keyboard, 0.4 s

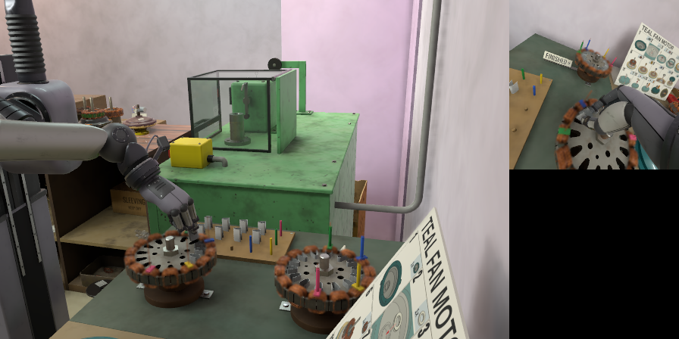R -130 346 733, 22 94 27, 73 2 -69, 1, tips 14 29 104, 13 48 105, 6 37 59, -8 35 53. Base. Camera 449, -1 31 95, 100 3 0

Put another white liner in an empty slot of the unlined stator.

> a2 f5 s1 i2 e1 x1
